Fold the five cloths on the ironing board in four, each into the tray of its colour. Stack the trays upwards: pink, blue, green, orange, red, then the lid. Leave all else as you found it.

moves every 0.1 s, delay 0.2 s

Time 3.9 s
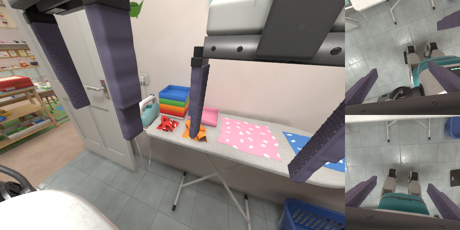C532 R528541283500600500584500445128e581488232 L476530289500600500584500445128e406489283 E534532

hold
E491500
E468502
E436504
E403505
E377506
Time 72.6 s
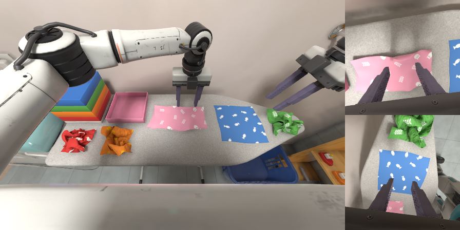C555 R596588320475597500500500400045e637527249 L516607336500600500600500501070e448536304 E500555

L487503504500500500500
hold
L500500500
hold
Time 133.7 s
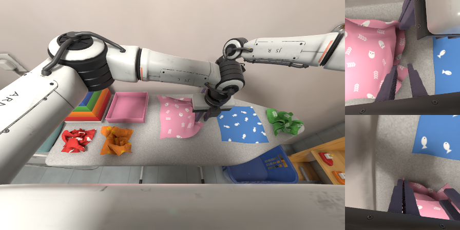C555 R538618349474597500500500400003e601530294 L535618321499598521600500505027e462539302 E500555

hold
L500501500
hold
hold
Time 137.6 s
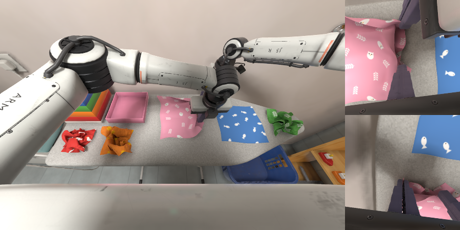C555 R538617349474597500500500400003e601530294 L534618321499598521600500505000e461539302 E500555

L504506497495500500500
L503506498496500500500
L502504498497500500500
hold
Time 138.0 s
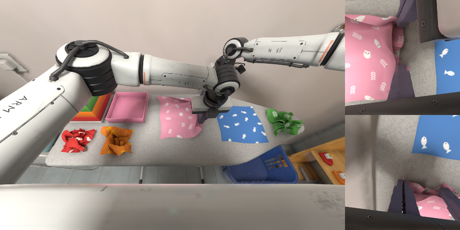C555 R538617349474597500500500400003e601530294 L536621320499599515600500505000e463541301 E500555

hold
L500500501
hold
L500502501
L500504501
L500504500
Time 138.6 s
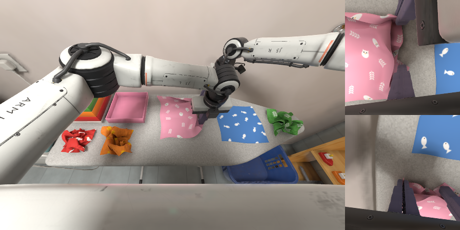C555 R538617349474597500500500400003e601530294 L536621320499599514600500505000e463542301 E500555

L500505501
hold
hold
hold
L501505498
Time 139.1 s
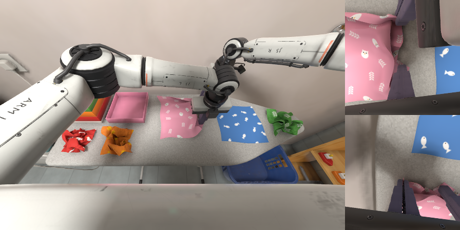C555 R538617349474597500500500400003e601530294 L536622321499599513600500505000e463542301 E500555

L503505493
L505505489
L506506485
L506506484
L506506484
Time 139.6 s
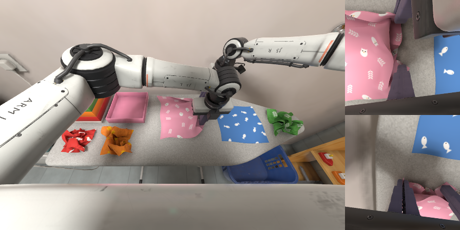C555 R538617349474597500500500400003e601530294 L537622318499599515600500506000e464542301 E500555

L506507484
L506507484
L506506483
L506506483
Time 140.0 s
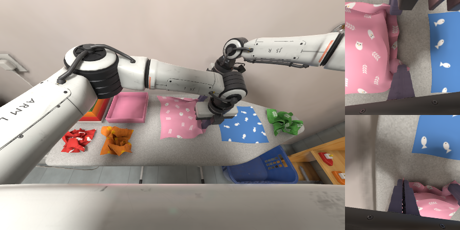C555 R538617349474597500500500400003e601530294 L539622314499599515600500506000e466541300 E500555

L506507484
L505506484
L504506486
L503506490
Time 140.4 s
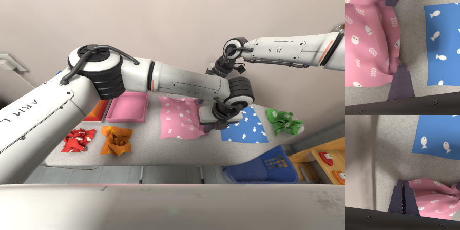C555 R538617349474597500500500400003e601530294 L541622308499599515600500506000e468541300 E500555

hold
hold
hold
R500501501500500500532
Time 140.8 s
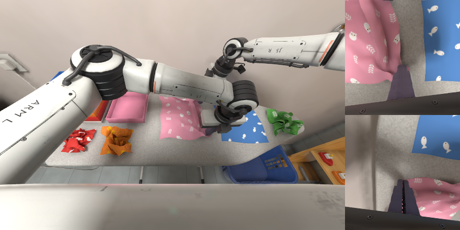C555 R538617349474597500500500400003e601530294 L542622307499599515600500506000e469541300 E500555

hold
R500501500
hold
hold
hold
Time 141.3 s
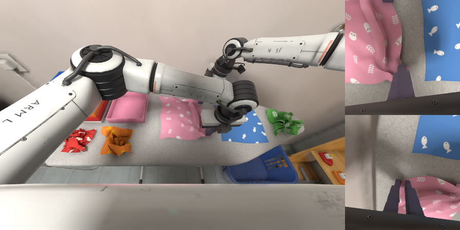C555 R538618349475597500500500400034e601530294 L542622307499599515600500506000e469541300 E500555

hold
hold
hold
R501485500 L500490496
R502472500 L500474496499500500510
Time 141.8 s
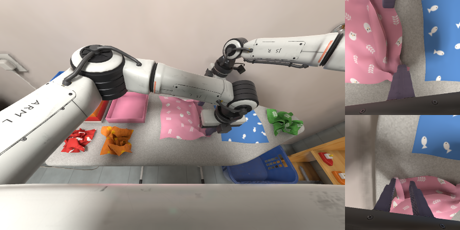C555 R538618349475597500500500400035e601530294 L542622307499599515600500506000e469541300 E500555

R503472500 L500469500499497499507
R503480499500500500504 L498477500498494499512
R503486499 L494483502497490499500
R504489498500500500506 L490485503496486499516
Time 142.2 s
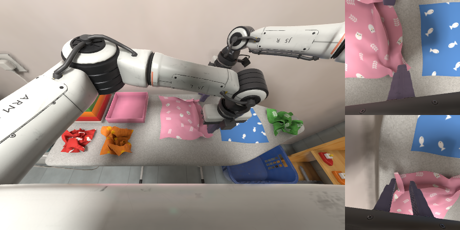C555 R539608349474597501500501400035e603526292 L542612306500599513600499508007e467536300 E500555

R504490497 L485487504496485498500
R504491495499500500509 L481488506496484498521
R504493494 L476489508495484498500
R504494493500500500503 L473490509495483498509
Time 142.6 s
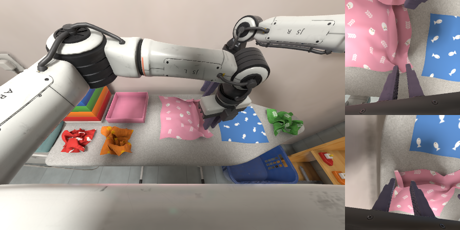C555 R540603348474597501500501400044e605524291 L537605307500600508596498529029e460534302 E500555

R504494493 L471492510495483499500
R505495492 L470492510495483499509
R504495492 L470493510495483498500
R503495492500500500503 L471494511495483498504
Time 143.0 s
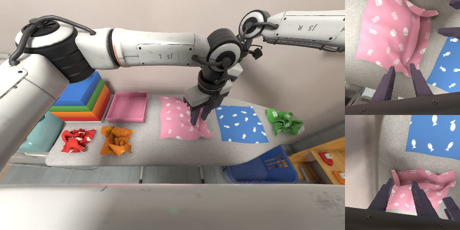C555 R542600345474597501500501400047e608522288 L525601311502600500585498552047e447533304 E500555

R502495492 L473494510495483498500
R502496491 L476494510496482497500
R502495491 L478495509497482496500
R502495492 L478495509498483497500
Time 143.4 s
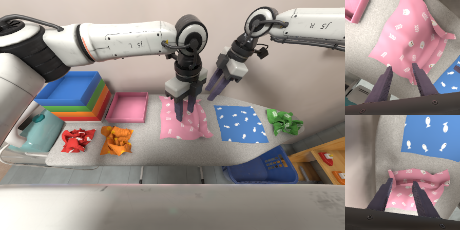C555 R543597341474597501500501400050e611521285 L511598316507600494566500575051e433534303 E500555

R501495492 L478495510499483497500
R501496491e504495495 L479495510499483496500
R501496490e504495495 L479496509498483496500
R501496491e504497495 L479496509498484497500
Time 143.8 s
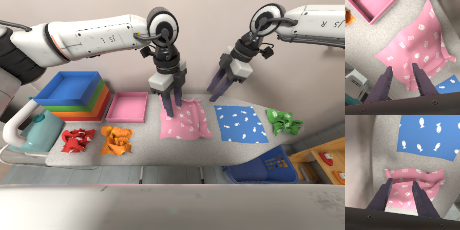C555 R544595337474597501500501400050e613520283 L502596320515599495544498590051e420535300 E500555

R501497491e504498495 L481497509498485497500
R501498491 L482497509498485497500
R501498491 L482498509499486497500
R500498491 L483498509499487497500
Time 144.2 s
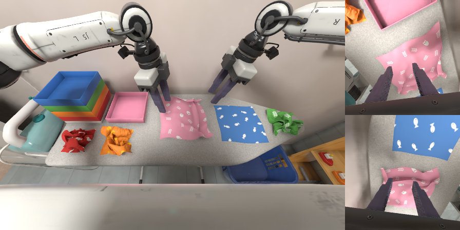C555 R544594333474597501500501400050e615518281 L493594324521598496521500598051e410535297 E500555

R500498492 L484499508499487497500
R500499493 L486500507499488498500
R500499496 L491500504499493499500
hold
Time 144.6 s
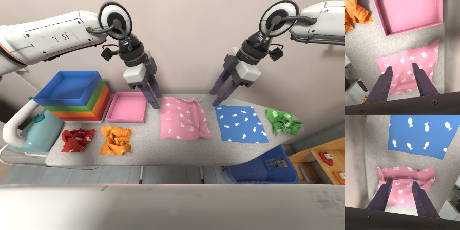C555 R545593329474597501500501400050e617518279 L486593328526597499501500600051e403536293 E500555

hold
hold
R499509500 L504509502
R498519501499499499500 L508518503500500502500
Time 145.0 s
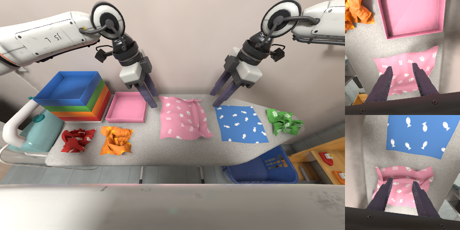C555 R544593329474597501500501400050e617518279 L485594328526597499499501600051e402536292 E500555

R497525501499499498500 L511524504
R496527501500500498500 L511525505501501502500
R496528501500500498500 L510528503501501502500
R495528501500500498500e491506510 L510528502501500502500
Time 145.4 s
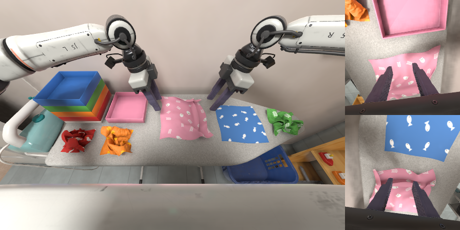C555 R543603329477597499501500400050e615521282 L489603330523597499500501600051e407540295 E500555

R494528501e491507510 L509528501501500502500
R494527500500500499500e492508509 L508526501
R495526499 L506525500
R495522500 L505522500
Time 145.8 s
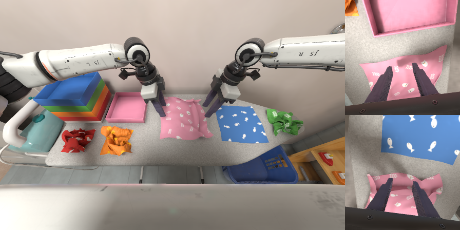C555 R541615330479598499501499400050e611525286 L493615330521598500501500600051e412545297 E500555

R497512500 L503513500
R499504500 L501504500
hold
hold
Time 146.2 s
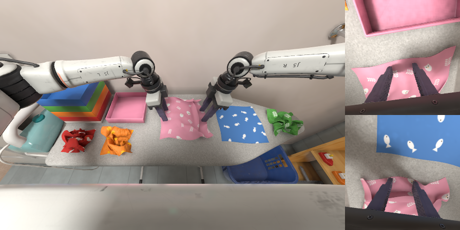C555 R540621330479598499501499400050e609528288 L495621330521598500500500600051e413548297 E500555

hold
R500501500 L500501500
L500503500
R500502500 L501504500
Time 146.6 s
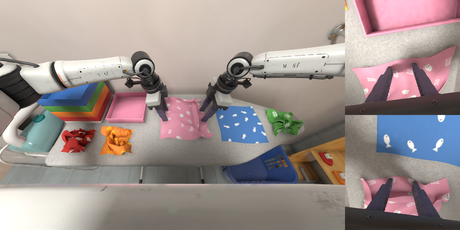C555 R540621330479598499501499400050e610528288 L495621330521598500500500600051e413548297 E500555

R499502500 L501504500
R499502500
R499503500
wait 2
L498504500
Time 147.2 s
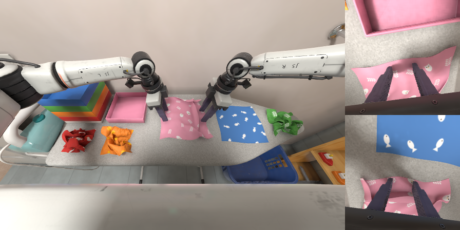C555 R539622330479598500501500400050e609528289 L495622331521598500500500600051e413548298 E500555

L493504500
L489504500
L486505500
L486506500
L486506500
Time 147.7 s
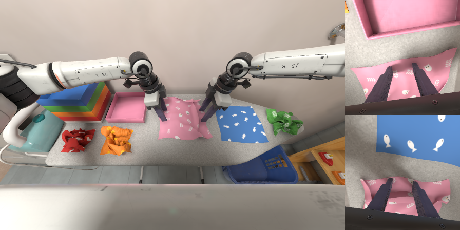C555 R539621330479598500501500400050e609528289 L492621331522598500500500600051e410549296 E500555

L485507500
L484507500
L487507500
L491507500500500502500
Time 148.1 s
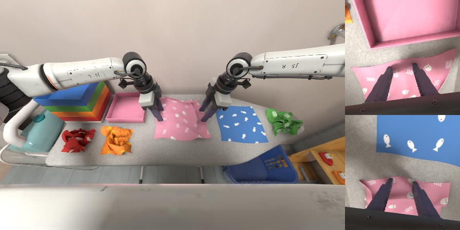C555 R539622330479598500501500400050e609528289 L487621331522597500500500600051e406549294 E500555

hold
hold
hold
R499503500500500500490 L496507500500500502490
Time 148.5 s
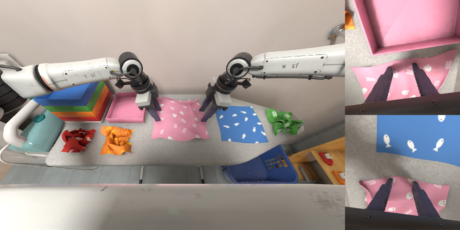C555 R539621330479598500501500400050e609528289 L486621331522598500500500600051e406549294 E500555

hold
hold
L495506500
R500503500499500500490 L496506501500500501490
hold
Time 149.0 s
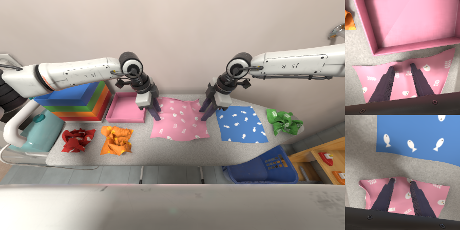C555 R539621330479598500501500400040e609528289 L486621330521598500500500600041e406548294 E500555

L497505501500500501497
R500504500500500500500
R500504500500500500490 L498505500500500500491
hold
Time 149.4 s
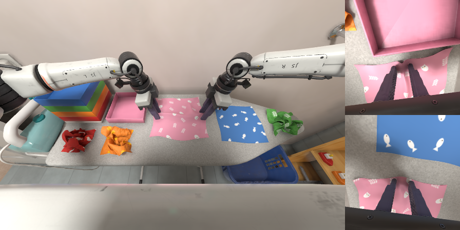C555 R539621330479598500501500400031e609528289 L485621330521598500500500600029e406548294 E500555

R500504499499500500497
hold
R500503500500500500491 L498506500500500501490
hold
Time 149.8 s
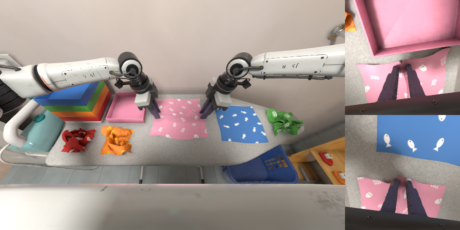C555 R539621330479598500501500400019e609528289 L485621330522598500500500600021e405548294 E500555

R500504500 L499505501500500501497
hold
R500504500499500500494 L499505501499500500493
R500504500499500500494
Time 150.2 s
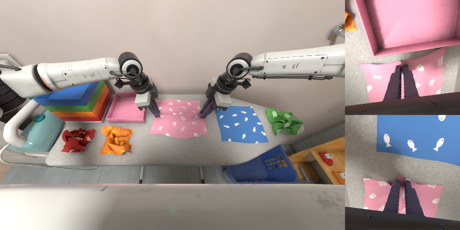C555 R539621330479598500501500400010e609528289 L485622331521598501500499600003e406548294 E500555

R500504500499500500495
R500504500500500500495 L499505500500500501500
R500503499500500500495
hold
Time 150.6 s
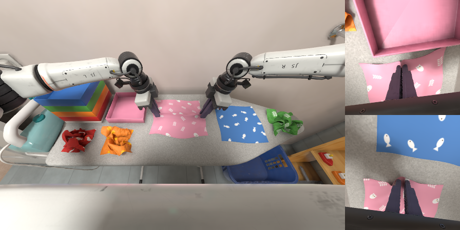C555 R539621330479598500501500400009e609528289 L485622331521598500500500600003e406548294 E500555

hold
R500497499 L499498500
R501491499 L499491499
R501484497 L499484497
R501480494 L500480495
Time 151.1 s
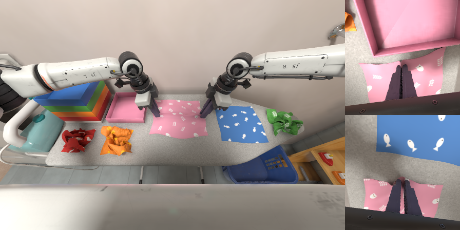C555 R539620329479598500501500400008e610527288 L485621330520598500500500600003e405547294 E500555

R501478493 L500477493
R501476491 L500476491
R501477489 L500477489
R501478489 L500478488
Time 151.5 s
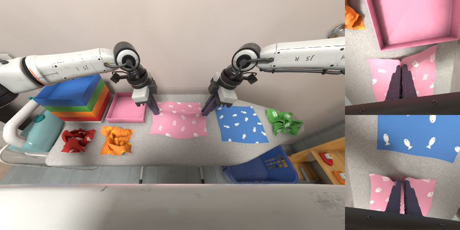C555 R540612327479598500501500400008e613523285 L485612327521598500500500600003e404543293 E500555

R501479488 L500479488
R502480487499500499500 L500480487
R502481486e504488491 L500481485
R502481485 L501482484
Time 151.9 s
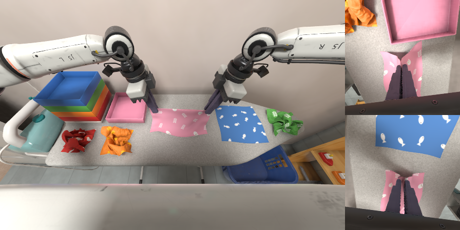C555 R540602322479598500501500400008e615519281 L485602322521598500500500600003e402539292 E500555

R502482484 L501483483
R502484484 L501483483
R502485483 L501485483
R502486483 L501486483
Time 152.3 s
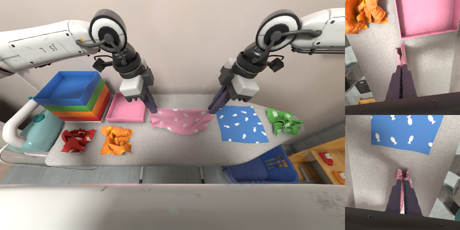C555 R541592314479598500501500400008e618515276 L486593314521598500500500600003e401535291 E500555

R502488484 L502488483
R502490486 L501490485
R501494492 L500495491
R500498497 L500499497e499495499
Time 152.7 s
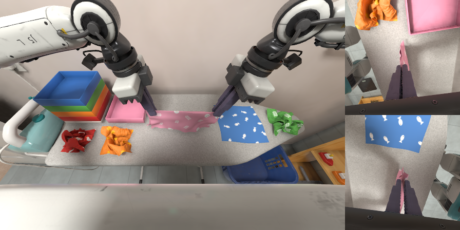C555 R541587307479598500500500400008e621514272 L486587307521598500500500600003e400532291 E500555

L500500500
hold
hold
hold
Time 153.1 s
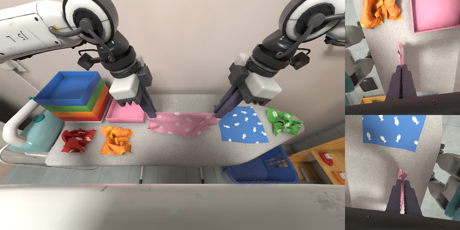C555 R541587306479598499501499400008e621513272 L487587306521598500500500600003e400531290 E500555

hold
hold
hold
hold
